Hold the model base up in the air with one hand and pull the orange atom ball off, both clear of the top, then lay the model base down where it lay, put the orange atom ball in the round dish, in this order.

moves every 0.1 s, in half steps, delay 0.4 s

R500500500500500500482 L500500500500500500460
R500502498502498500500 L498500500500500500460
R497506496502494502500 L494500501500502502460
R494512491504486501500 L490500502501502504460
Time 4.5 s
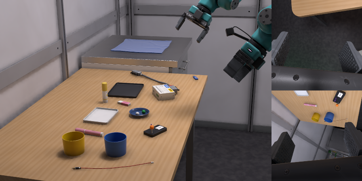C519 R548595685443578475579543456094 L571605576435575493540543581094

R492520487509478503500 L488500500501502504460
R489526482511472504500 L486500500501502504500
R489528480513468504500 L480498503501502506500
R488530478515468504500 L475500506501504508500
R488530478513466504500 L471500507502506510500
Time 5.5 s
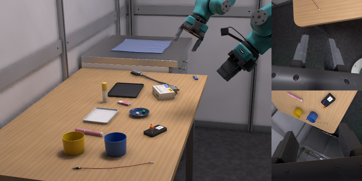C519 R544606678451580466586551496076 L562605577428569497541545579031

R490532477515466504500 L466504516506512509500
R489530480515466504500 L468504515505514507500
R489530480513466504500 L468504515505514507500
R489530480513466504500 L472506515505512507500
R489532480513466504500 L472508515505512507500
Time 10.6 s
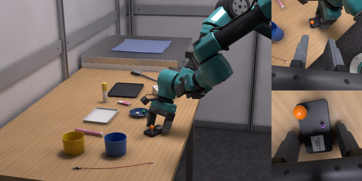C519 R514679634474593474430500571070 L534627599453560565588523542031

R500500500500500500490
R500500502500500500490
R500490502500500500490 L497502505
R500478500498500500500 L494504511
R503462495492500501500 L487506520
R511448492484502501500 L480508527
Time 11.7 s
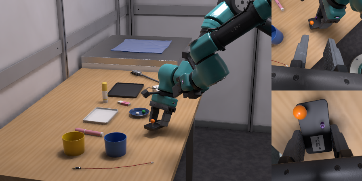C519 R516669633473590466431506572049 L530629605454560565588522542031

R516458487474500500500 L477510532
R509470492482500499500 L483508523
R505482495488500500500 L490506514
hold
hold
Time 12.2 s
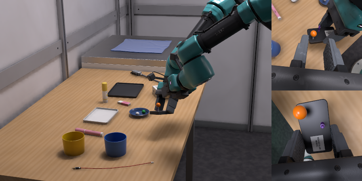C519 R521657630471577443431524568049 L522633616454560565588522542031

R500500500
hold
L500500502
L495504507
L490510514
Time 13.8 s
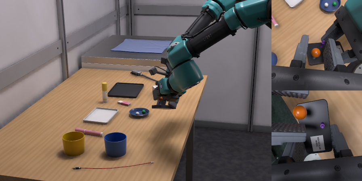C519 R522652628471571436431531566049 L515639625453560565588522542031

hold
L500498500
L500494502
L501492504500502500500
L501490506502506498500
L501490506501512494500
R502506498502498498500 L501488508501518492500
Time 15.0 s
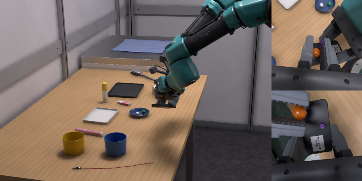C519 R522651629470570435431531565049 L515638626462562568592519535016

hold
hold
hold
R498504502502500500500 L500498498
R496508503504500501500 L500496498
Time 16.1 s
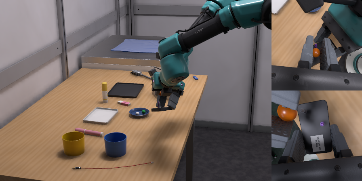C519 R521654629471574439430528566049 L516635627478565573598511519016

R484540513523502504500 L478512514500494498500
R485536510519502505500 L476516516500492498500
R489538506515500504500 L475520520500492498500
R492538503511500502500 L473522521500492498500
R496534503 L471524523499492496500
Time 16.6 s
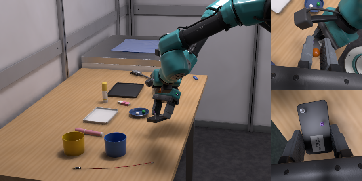C519 R517665633469584456430511570049 L515632626477565572597510521016

R500526502 L471522523500490498500
R500518502 L471522523498490498500
R500514500 L471524521498492498500
R500508500 L471524521500492498500
R500504500500500500517 L471522521499490496500
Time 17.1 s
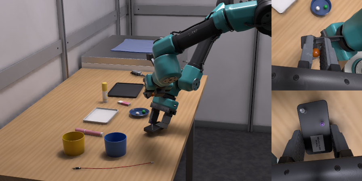C519 R514675634467588467430501572049 L507638631474566570596508528016

L471524523499490496500
L471524523500492498500
L469524523500492498500
R500502498 L471522521498492498500
R500494500502500500500 L471524521498490498500
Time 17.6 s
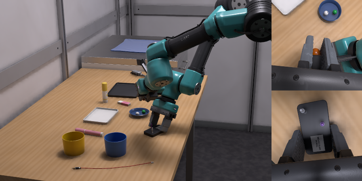C519 R514678634466588466430501572049 L499644637470568567593505536016

R500484500504500497500 L471524521500490498500
R501464506507500495500 L471522521500492498500
R506446511509502491500 L471522523499492496500
R518446536508504487500 L473522522500490498500
R528458562508508485500 L471524521500490498500
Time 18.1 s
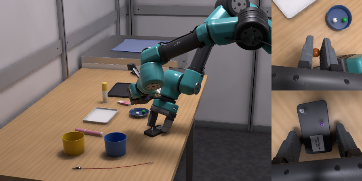C519 R514678635466588467430500572066 L491651643466569564590504544016

R535466581506510487500 L473522521500492498500
R540472587504510487500 L477520518498494498500
R540472589504512487500 L480516515500494498500
R538474587504512487500 L484514513500494498500
R540474587504510487500 L487510510
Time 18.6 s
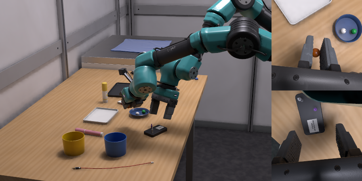C519 R518666642474593474433502574066 L483657649463570561586501551016

R540474589504510487500 L489508508500496500500
R537474579504510487500 L493506505
R531478570502510489500 L495504505
R522484551503506491500 L496502503
R513490532503504495500
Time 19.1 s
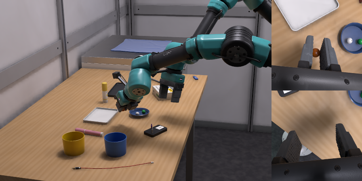C519 R529658667483596480441506581066 L478661653462572558583500555016

R507496517502502498500
R503500506
hold
hold
R500500500 L505500507500504500500
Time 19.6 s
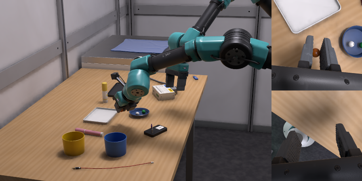C519 R536653683489598483448509585066 L476662654461572558583500556016

L511500517500508500500
L519502533500516500500
L530506550500524500500
L538508561500528498500
L543508568500532498500
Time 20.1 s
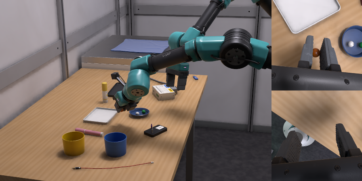C519 R536653684490598483448509585066 L477662654461572558583500555016

L544508572500534500500
L543510566500534500500
L533526552500526500500
L519538531500516500500
L510542515
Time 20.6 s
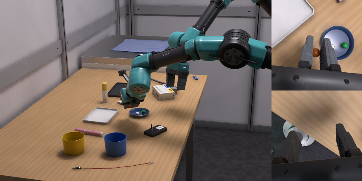C519 R536653684490598483448509585066 L485664668476572565594500535016

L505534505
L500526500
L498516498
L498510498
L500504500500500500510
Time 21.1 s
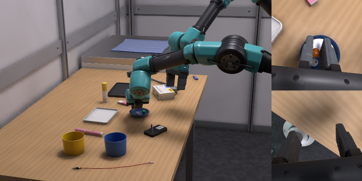C519 R536653684490598483448509585066 L492671680489572568599500516016

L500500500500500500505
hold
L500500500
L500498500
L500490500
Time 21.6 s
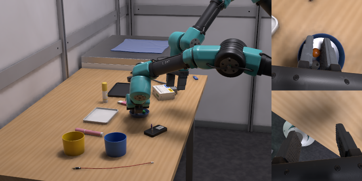C519 R536653684490598483448509585066 L492676680489572569599500516020

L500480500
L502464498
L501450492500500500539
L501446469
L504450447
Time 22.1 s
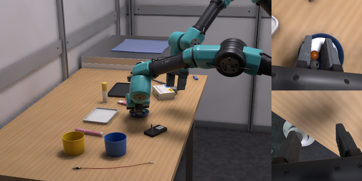C519 R536653684490598483448509585066 L492675680489572569599500516021

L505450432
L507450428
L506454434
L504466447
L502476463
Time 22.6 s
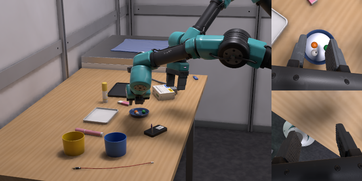C519 R536653684490598483448509585066 L493662674489572569599500516042

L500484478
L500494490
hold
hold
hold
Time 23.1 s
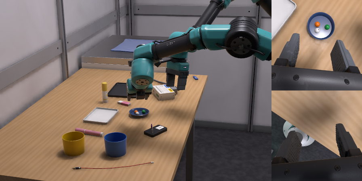C519 R536653684490598483448509585066 L495651658489572569599500516060

hold
hold
hold
hold
hold
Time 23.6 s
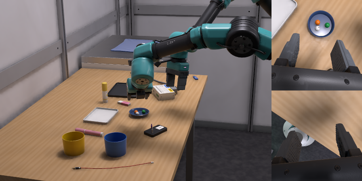C519 R536653684490598483448509585066 L495650657489572569599500516060

hold
hold
hold
hold
hold
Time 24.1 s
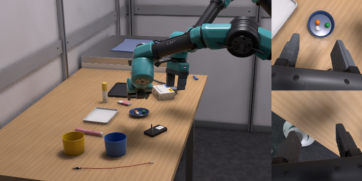C519 R536653684490598483448509585066 L495650657489572569599500516060

done
